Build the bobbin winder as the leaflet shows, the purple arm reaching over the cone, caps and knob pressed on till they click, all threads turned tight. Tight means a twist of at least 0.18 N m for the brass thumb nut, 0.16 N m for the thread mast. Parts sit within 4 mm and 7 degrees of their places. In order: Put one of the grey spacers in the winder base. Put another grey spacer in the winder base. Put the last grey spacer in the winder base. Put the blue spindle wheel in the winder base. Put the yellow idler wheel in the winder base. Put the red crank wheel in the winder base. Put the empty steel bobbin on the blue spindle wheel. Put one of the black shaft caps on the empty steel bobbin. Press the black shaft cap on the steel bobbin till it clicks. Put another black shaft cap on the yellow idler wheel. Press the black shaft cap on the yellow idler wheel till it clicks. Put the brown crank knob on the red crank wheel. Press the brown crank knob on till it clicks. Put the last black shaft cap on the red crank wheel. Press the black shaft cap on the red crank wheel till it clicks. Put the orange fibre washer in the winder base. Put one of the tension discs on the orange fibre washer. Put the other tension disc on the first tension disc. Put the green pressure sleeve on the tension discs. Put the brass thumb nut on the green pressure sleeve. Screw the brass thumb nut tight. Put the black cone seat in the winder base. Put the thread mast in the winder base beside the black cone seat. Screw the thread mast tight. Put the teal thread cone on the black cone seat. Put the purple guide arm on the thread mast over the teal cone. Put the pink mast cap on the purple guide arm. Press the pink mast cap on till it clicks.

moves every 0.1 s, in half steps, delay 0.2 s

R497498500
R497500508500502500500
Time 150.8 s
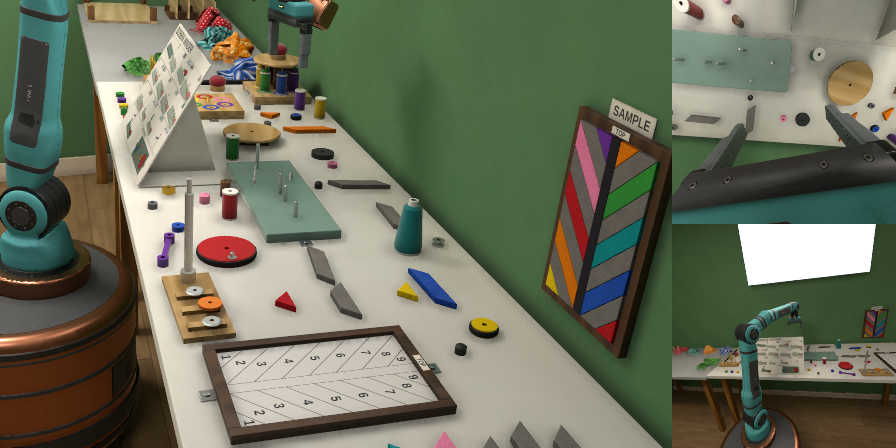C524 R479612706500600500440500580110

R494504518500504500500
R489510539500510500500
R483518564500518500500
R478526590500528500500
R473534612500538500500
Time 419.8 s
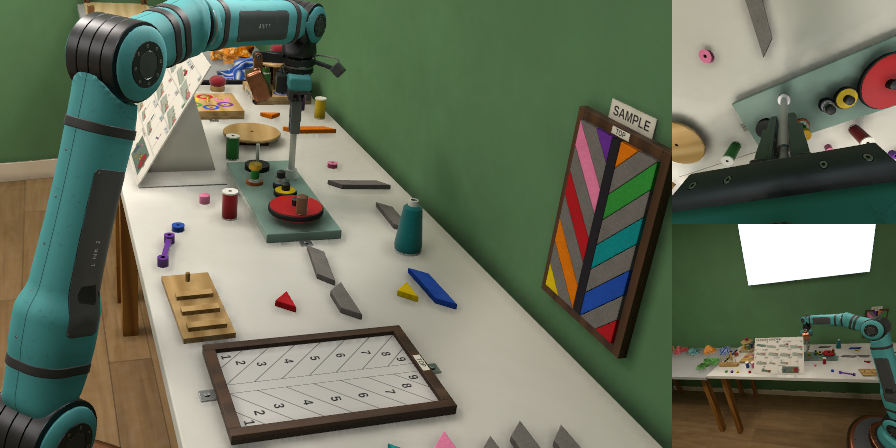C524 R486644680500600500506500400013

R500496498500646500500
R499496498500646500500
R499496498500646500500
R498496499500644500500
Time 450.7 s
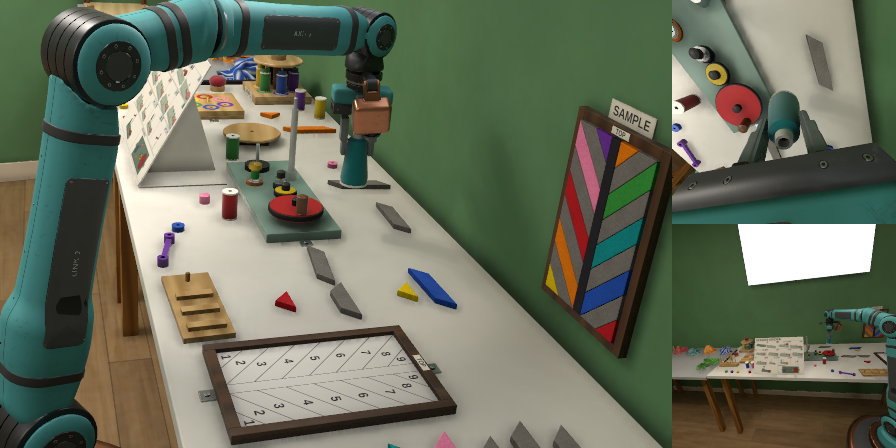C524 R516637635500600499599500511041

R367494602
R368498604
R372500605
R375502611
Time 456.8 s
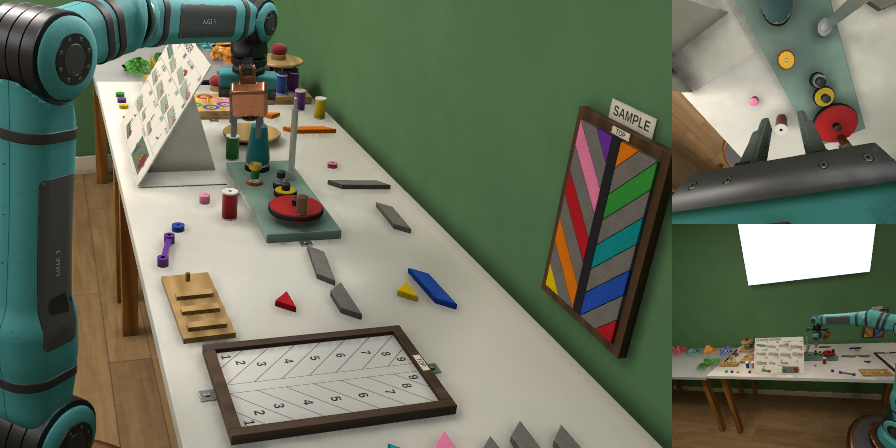C524 R463639648500600501600500506037

R462522327
R452524330
R443526334
R430530341
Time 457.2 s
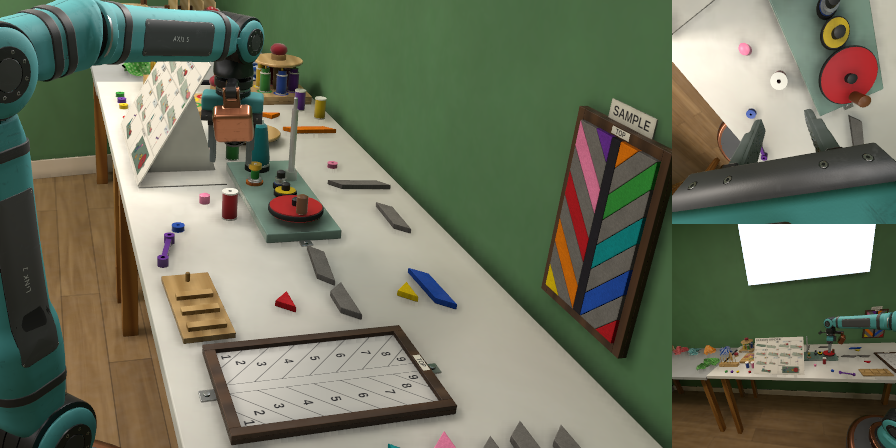C524 R458643620500600500600500507056

R420538350
R418554366498498500500
R425568385
R443578416
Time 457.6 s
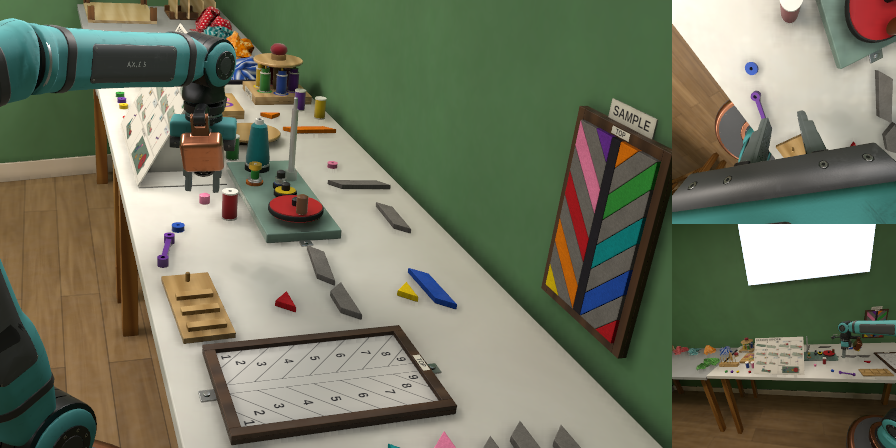C524 R448648594500600500600500506037

R462578445
R480566470
R491548487
R496526496
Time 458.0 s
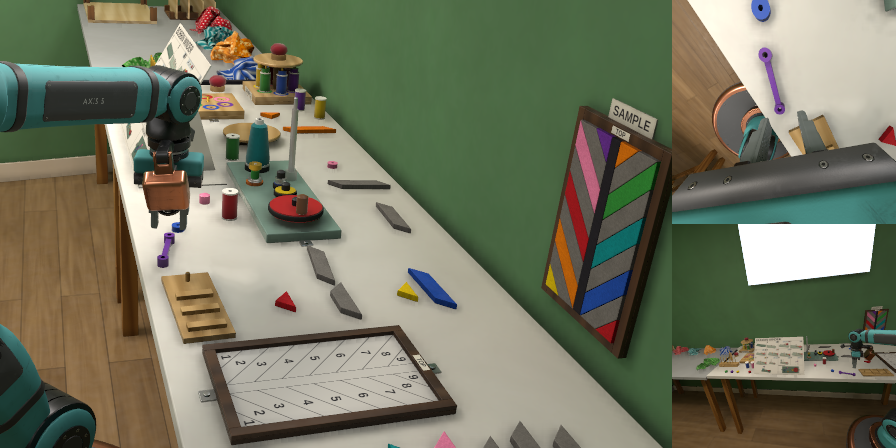C524 R438660578500600500600500507037

hold
hold
hold
hold
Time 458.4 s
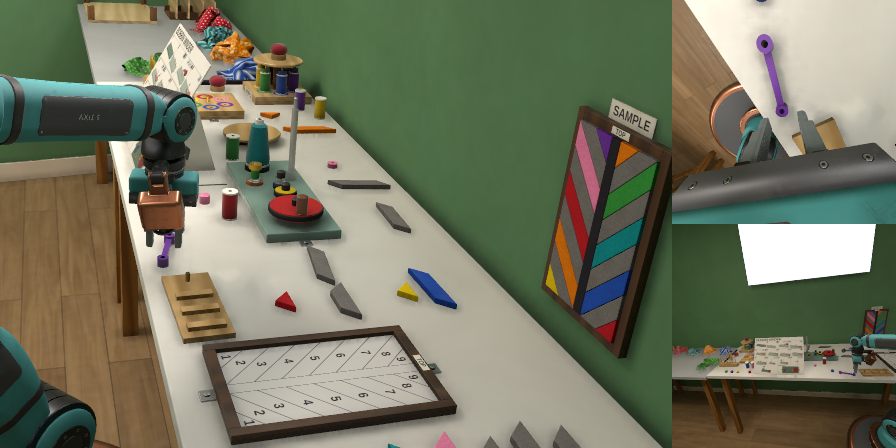C524 R437666576500600500600500507037

hold
R498500502
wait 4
R498506500
R498514502
R496524502502502500500
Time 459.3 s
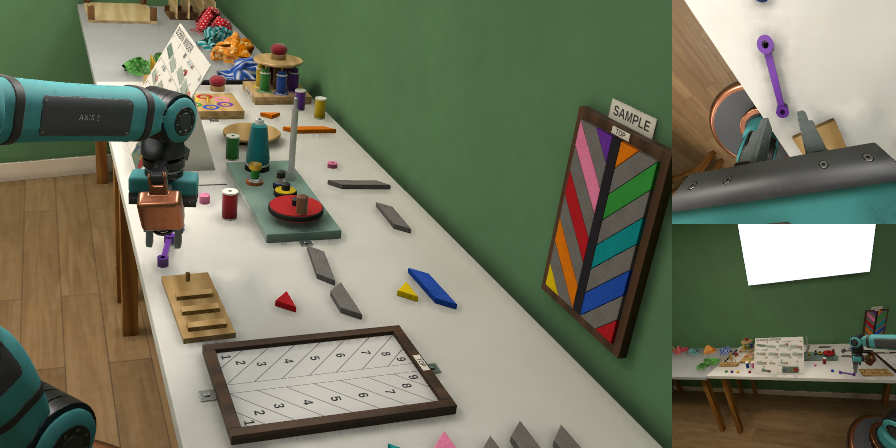C524 R436666576500600500600500507037

R496530504
R496532502
R498532502
R498528500
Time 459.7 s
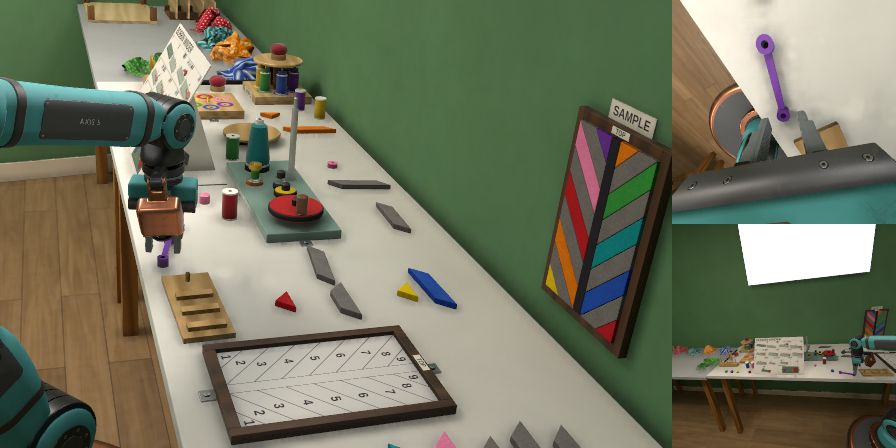C524 R436669577500600500600500507037

R500520500
R500510500
hold
hold
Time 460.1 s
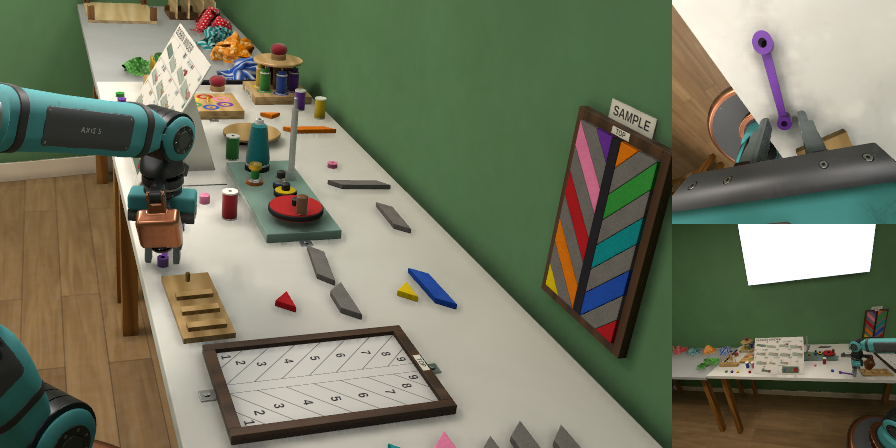C524 R436674577500600500600500507037

R498500500500500500463
hold
hold
hold
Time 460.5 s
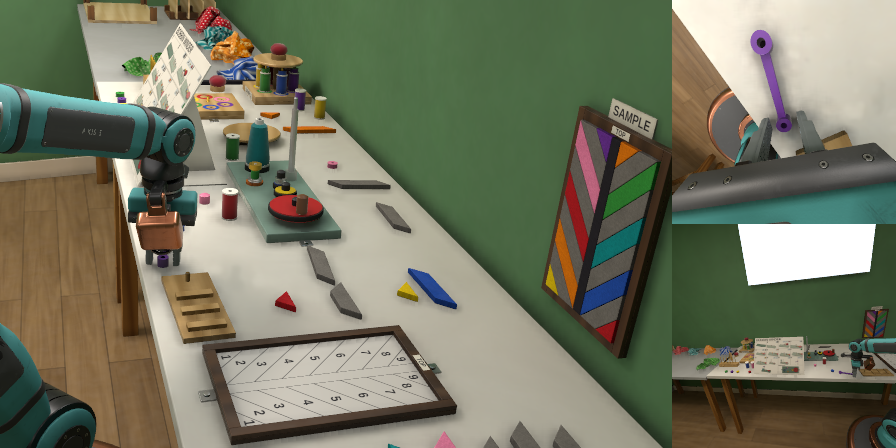C524 R436675577500600500600500507025

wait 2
R500486500
R500470500
R502438504500496500500
R507410514500492500500
R519390541500484500500
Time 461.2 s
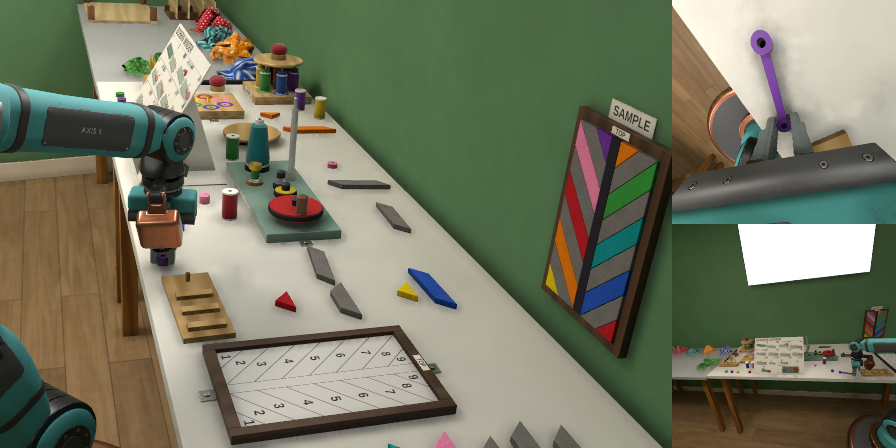C524 R436674577500600500600500507019

R533384569500478500500
R546392597500472500500
R555404614500468500500
R561418624500464500500
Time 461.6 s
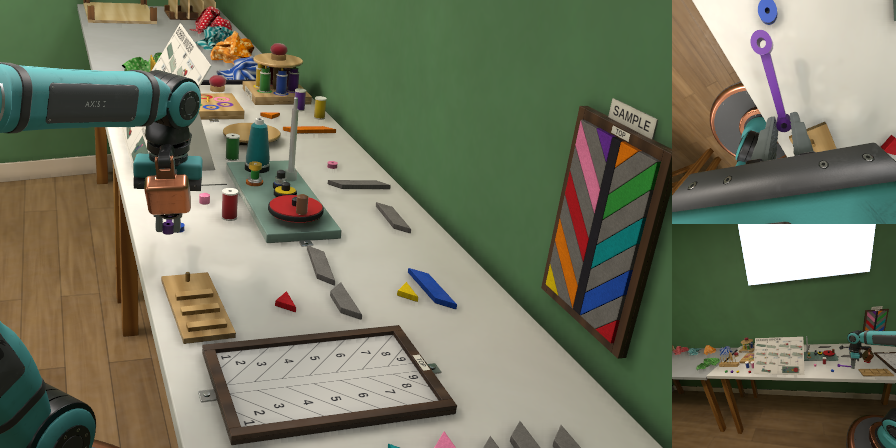C524 R438658582500600500599500513019

R563430631500460500500
R563440633501458498500
R564446636501458498500
R564450634503458499500
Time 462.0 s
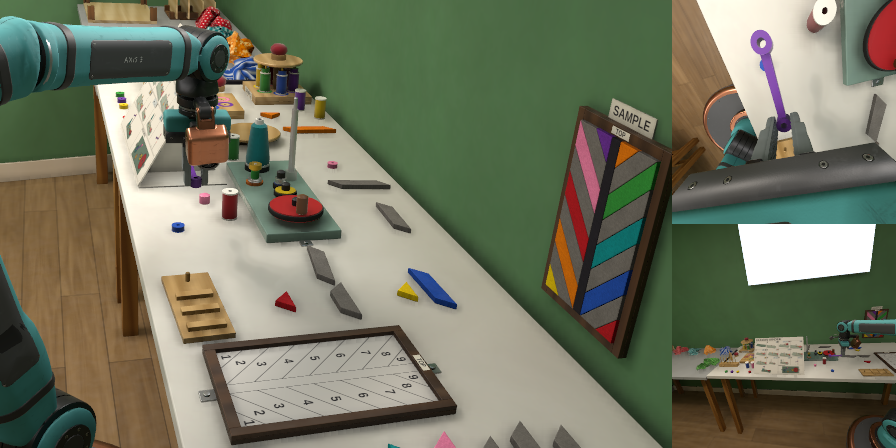C524 R448644601499600500595501532019

R564452635502458501500
R565452634502458501500
R565452633500458500500
R566452634501458498500
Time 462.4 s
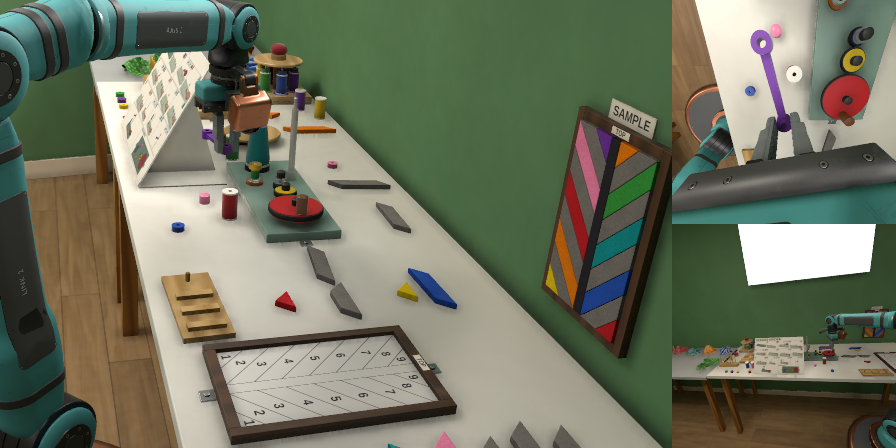C524 R458635623500600500585500553019

R565452635501460498500
R565452636503462500500
R566452637503466500500
R565456632503470500500
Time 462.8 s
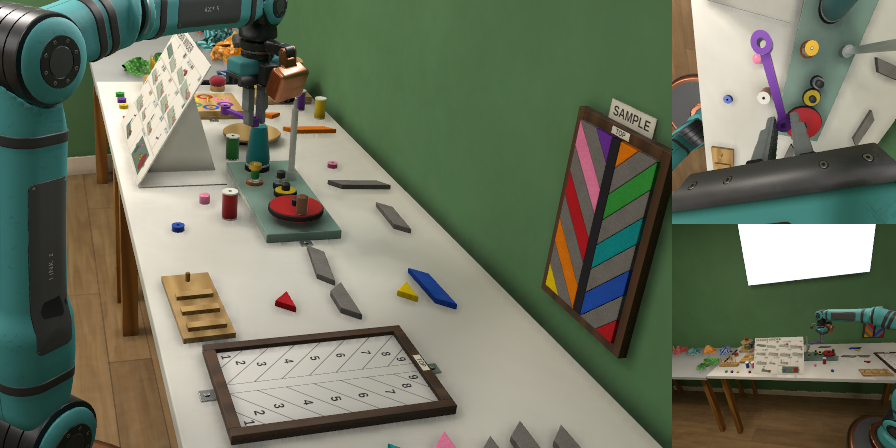C524 R469628645500600500570500572019

R562462624502476499500
R553474607500484500500
R545486588500490500500
R530500562
